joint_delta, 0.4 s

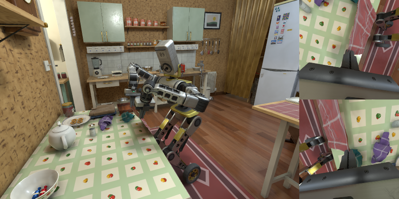R joints 123 5 -108 84 -62 74 -11, 444 53 906, 15 7 -99, 98 -12 14, 2. L joints 91 60 -70 93 106 -94 -62, 469 265 906, 9 -36 -93, -98 12 -14, 2. Torso joints 237. Base. Camera 796 983 1268, -45 -84 -31, -87 48 -4

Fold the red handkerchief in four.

R445477482390480507421498 L485419489373459512443498 B500500500
